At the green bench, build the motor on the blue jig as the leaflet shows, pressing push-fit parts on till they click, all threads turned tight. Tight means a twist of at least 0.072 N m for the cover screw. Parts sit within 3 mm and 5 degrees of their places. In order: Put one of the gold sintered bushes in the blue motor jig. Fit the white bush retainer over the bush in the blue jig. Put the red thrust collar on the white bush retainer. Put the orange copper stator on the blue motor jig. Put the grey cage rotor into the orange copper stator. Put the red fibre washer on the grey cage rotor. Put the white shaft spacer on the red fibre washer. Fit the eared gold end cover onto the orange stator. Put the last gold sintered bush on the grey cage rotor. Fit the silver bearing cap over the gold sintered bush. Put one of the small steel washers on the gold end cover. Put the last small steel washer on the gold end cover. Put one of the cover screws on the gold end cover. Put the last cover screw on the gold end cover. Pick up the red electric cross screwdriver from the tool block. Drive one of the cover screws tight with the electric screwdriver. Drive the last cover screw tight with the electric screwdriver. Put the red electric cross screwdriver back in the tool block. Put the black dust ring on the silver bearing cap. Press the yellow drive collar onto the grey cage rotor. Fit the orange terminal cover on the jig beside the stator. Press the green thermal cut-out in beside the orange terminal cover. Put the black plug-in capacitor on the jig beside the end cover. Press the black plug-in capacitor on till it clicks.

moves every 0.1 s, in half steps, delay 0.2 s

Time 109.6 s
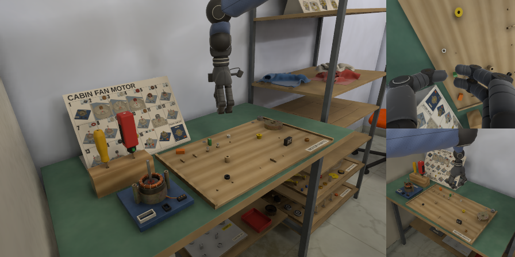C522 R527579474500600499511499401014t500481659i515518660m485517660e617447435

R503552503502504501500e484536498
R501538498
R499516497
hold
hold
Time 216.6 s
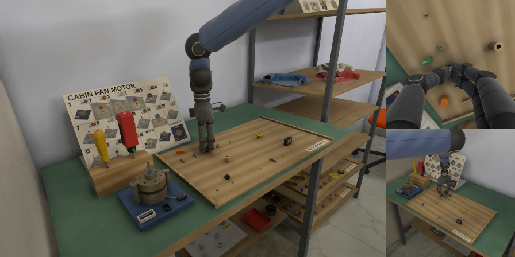C522 R506601450501600495512495401002t500488676i515513678m485512677e596458432

Rt500499500
Ri500499500
R499498497
hold
hold
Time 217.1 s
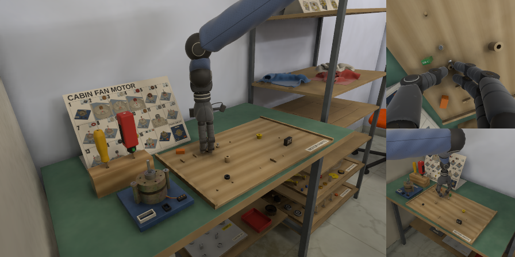C522 R506601450501600495512495401010t500483676i515516678m485515678e596458432

hold
R499484497500498500500
R501472498500494500500t500496500i500503500m500504500
R503470499500478500500
R505476498498464499500
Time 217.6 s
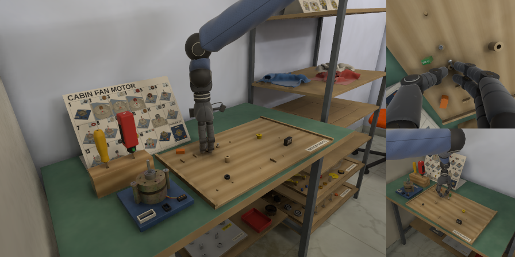C522 R506600450501600495513495401010t500483676i515516678m485515678e596456433

R506480500500450500500
R510484502500442500500
R512484502500436500500e484468498
R514484503500432500500e484468496
R512486502500432500500e496492499
